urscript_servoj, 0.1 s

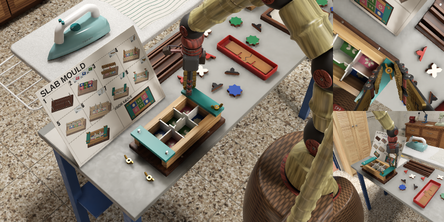R joints 6 12 36 95 1 37 134, 552 -48 944, 0 1 -100, 63 -77 -1, 30. Torso joints 262. Base. Camera -155 816 2207, 43 -45 -78, -73 -69 0
servoj([0.0993, 0.2119, 0.6254, 1.6652, 0.0199, 0.6410, 2.3391])
rq_move(197)
set_torso([0.262])
set_base([0.000, 0.000, 0.0000])

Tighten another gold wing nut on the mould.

servoj([0.0961, 0.1962, 0.6198, 1.6724, 0.0091, 0.6490, 2.3510])
set_base([0.000, 0.000, -0.0002])
